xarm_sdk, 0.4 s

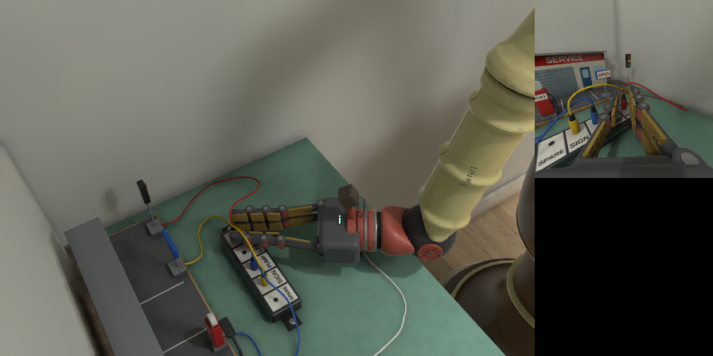R 694 -173 55, 87 -48 -11, -48 -88 2, 19. Camera 819 283 734, -22 -61 -76, -93 38 -3
arm.set_servo_cartesian([694.1, -173.3, 55.1, 172.2, -83.4, -21.0])
arm.set_gripper_position(123)

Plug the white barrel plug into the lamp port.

arm.set_servo_cartesian([672.7, -161.5, 60.4, 228.2, -73.9, -81.4])
